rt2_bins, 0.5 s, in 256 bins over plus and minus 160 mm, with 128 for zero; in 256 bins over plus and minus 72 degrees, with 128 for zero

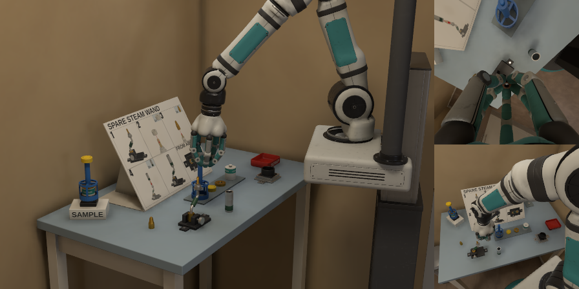R 470 98 176, 9 3 -100, -80 60 -6, 11, tips 0 -15 146, 14 -5 146, 8 11 146, -7 10 147, -12 -4 147. Base. Camera 10 1860 814, 22 -93 -31, -97 -24 1

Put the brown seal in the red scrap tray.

0 115 60 128 134 112 97 255 128 130 126 124 129 126 126 125 125 130 124 125 132 128 126 128 128 128
